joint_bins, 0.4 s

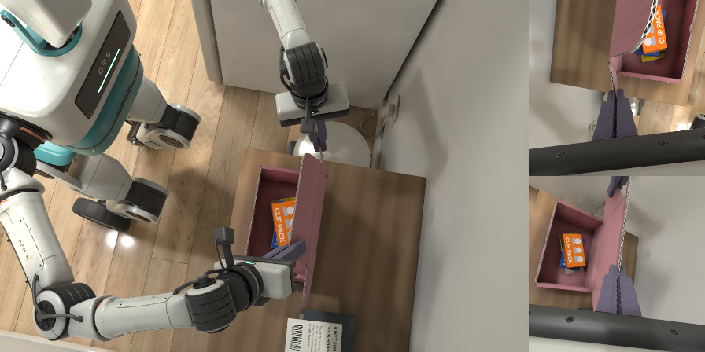R joints 93 44 -60 71 -77 84 -78, 615 -202 267, 35 58 -74, 84 16 52, 2. L joints 93 13 -67 70 -103 98 -9, 589 31 176, 26 -15 -95, -88 -46 -16, 2. Torso joints 236. Base. Camera 600 -348 1262, -8 24 -97, 94 35 1

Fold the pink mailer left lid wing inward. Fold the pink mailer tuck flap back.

91 170 142 196 119 63 122 0 128 128 128 128 128 128 128 0 128 128 128 128
